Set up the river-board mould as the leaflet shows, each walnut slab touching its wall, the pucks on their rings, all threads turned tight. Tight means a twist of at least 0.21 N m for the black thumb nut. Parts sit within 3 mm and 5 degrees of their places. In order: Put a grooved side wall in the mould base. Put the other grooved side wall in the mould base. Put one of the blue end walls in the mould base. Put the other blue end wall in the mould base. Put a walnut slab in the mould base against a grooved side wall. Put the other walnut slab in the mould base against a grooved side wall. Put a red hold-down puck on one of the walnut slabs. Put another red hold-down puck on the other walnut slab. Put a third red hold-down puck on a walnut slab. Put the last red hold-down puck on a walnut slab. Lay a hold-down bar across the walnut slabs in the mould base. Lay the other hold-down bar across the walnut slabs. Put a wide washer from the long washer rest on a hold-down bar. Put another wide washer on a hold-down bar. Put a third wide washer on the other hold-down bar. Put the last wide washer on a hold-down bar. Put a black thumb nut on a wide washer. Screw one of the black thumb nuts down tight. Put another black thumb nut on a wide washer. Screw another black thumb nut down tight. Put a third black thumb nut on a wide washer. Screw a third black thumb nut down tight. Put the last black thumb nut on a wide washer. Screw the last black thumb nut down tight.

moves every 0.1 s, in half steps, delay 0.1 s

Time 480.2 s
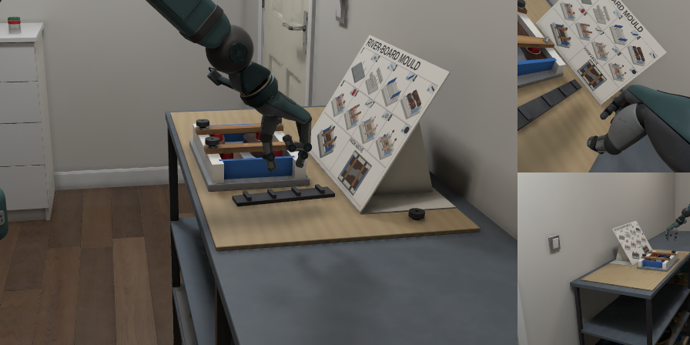C520 R520599555500600500592500539023t515520625i515573626m506543574e430494513

B547497444
B538498456
R498500499 B527499469
R498498499 B516499481
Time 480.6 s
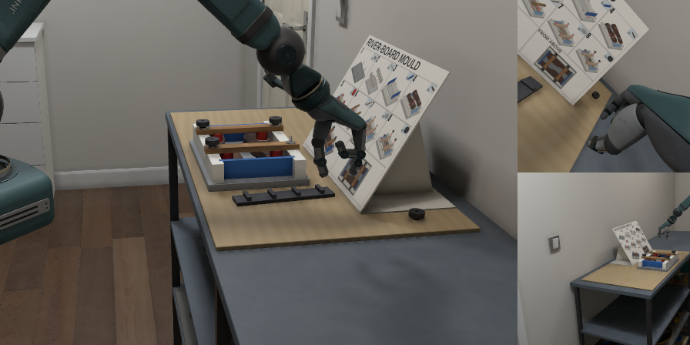C520 R541600548500600500597500523023t515520625i515573626m506543574e445494522

R498498499
R497498501
hold
hold
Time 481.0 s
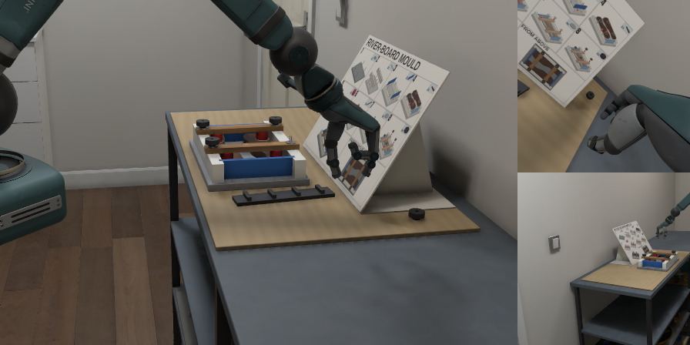C520 R544599547500600500598500520023t515520625i515573626m506543574e448494524

hold
R524490510t500498500i500502500 B500500500
R550476520500498500500
R573468532500496500500
